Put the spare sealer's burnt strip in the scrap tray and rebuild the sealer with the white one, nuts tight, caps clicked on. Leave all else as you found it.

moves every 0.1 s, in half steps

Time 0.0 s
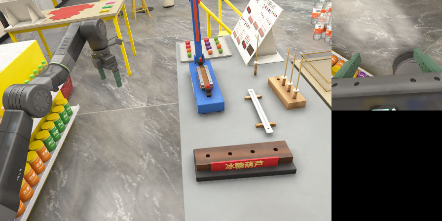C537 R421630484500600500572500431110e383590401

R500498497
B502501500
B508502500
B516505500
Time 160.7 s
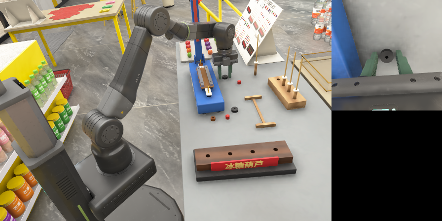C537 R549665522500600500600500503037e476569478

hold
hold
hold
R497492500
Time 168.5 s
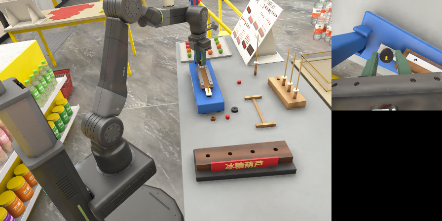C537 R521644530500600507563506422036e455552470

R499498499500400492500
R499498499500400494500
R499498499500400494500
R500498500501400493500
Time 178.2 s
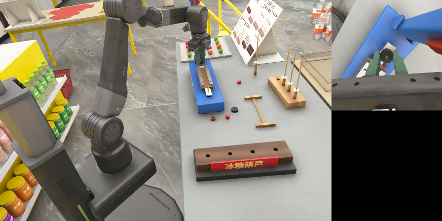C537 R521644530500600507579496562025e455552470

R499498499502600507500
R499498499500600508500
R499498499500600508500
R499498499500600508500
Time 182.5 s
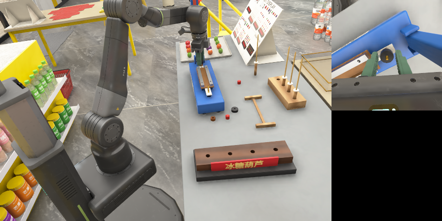C537 R521644530499600507529494595035e455552470

R499498499501402493500
R499498499501412493500
R499500499500428494500
R499500499500460497500
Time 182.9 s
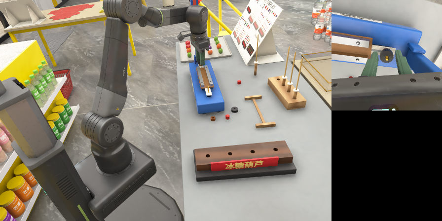C537 R521644530500600507465493593035e455552470

R500498497501486499500
R500498497
hold
R499500499500502500465
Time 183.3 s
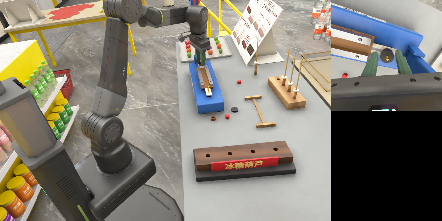C537 R521644530500600507459493591035e455552470

R499498499
hold
hold
hold
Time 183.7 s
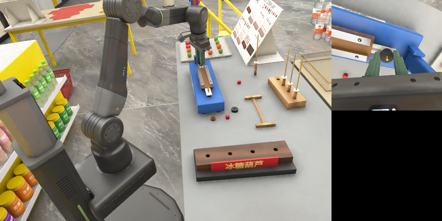C537 R521644530500600507460493591025e455552470

hold
R499498499500504500500
R499498499500528503500
R499498499500558506500
R499498499500580506500
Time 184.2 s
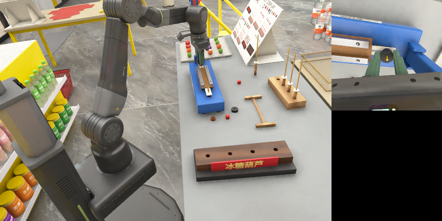C537 R521644530500600506480494598025e455552470

R499498499502594507500
R499498499503600508500
R499498499503600508500
R499498499503600508500
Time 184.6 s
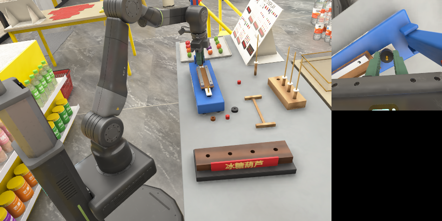C537 R521644530500600506550495586025e455552470

R499498499502600507500
R499498499502600507500
R499498499502600507500
R499498499500600508500
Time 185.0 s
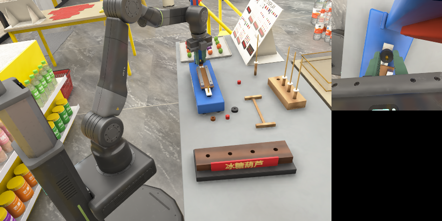C537 R521645530500600507596498528025e455552470

R499498499500600508500
R499498499500600508500
R499500499500600508500
R499500499499600510500
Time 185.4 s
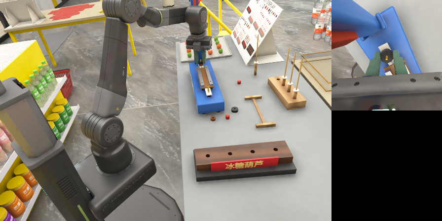C537 R521644530502600507589502455025e454552470

R499500499500600511500
R499500499503600511500
R499500499505600510500
R499500499505602510500
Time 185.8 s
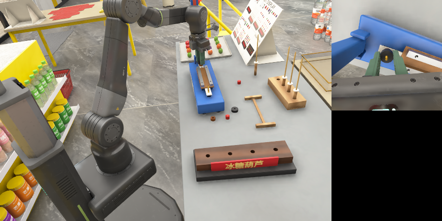C537 R521645530501600506535505406025e455552470

R499500499503600508500
R499500499503588508500
R499500499503570506500
R499500499504542504500
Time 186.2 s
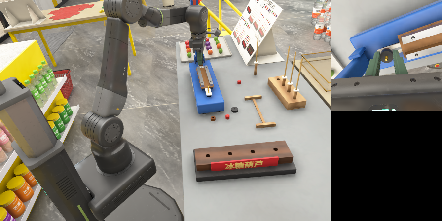C537 R521645530500600506470505405025e455552470

hold
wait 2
R499498499503500500510
hold
hold
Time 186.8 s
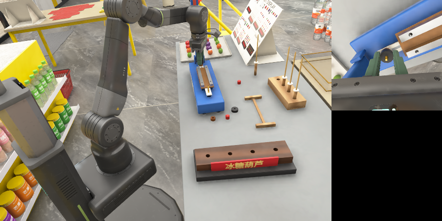C537 R521645530500600506463505407025e455552470

hold
hold
hold
R500500500501484499500
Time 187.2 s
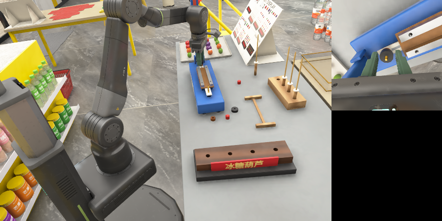C537 R521645530500600507464506407035e455552470

R499500499500456497500
R499498499500430494500
R499498499501410493500
R499498499501402493500
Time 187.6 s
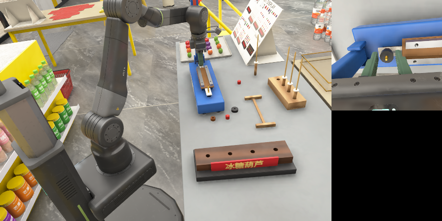C537 R521645530500600507511507401035e455552470

R499498499498400493500
R499498499498400493500
R499500499501400493500
R500498497501400493500
